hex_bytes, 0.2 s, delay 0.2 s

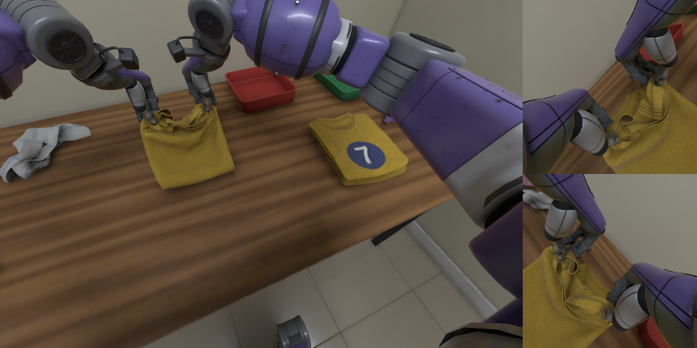R -133 296 425, 6 100 -7, -68 9 73, 0, tips 16 44 122, 20 59 125, 4 58 124, -13 54 122. L -250 296 377, 1 100 -9, 5 -9 -99, 0, tips 19 -44 123, 20 -60 126, 5 -55 124, -13 -51 122. Base. Head -23 53. Camera 433, 0 80 60, 100 0 0

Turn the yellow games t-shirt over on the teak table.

7CA8AB89A8C18017FEFFF8008008008008008008008008008008008007C875589A746800803FFF800800800800800800800800800800800800800800800800800
